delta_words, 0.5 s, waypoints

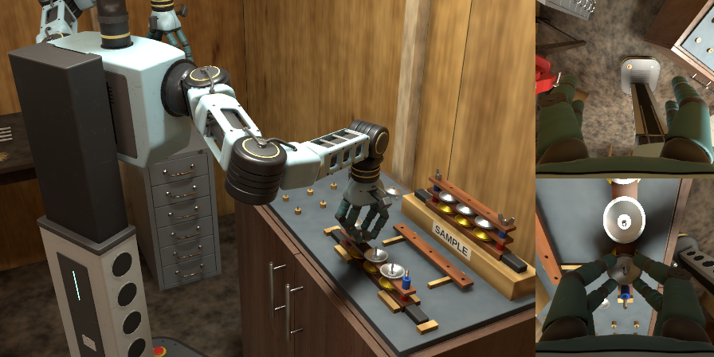R 187 732 1092, 0 100 0, -91 0 -40, 18, tips 19 -17 131, 19 17 131, -19 18 131, -19 -19 131. L -287 498 1615, 0 100 0, 81 0 -59, 112, tips 19 66 131, 19 -66 131, -19 -66 131, -19 66 131. Base. Camera 831, -1 48 88, 100 2 0

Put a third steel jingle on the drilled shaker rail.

R down 11 tipaway 0 close 15t499506498i500491497m500492497r500507498 L right 0 tipaway 0 B500500500
